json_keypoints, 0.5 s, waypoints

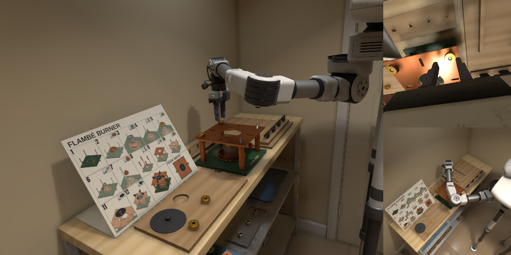R 712 65 161, 1 0 -100, 1 -100 0, 42. Base. Camera 176 1033 482, 56 -77 -31, -82 -56 -10
{"arm": {"points": [711.4, 64.2, 280.7, 711.8, 95.7, 160.9, 712.5, 33.8, 160.6]}, "base": [0.0, 0.0, 0.000]}

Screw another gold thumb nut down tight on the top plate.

{"arm": {"points": [666.8, 181.7, 291.1, 648.9, 206.8, 171.1, 685.3, 156.8, 171.1]}}
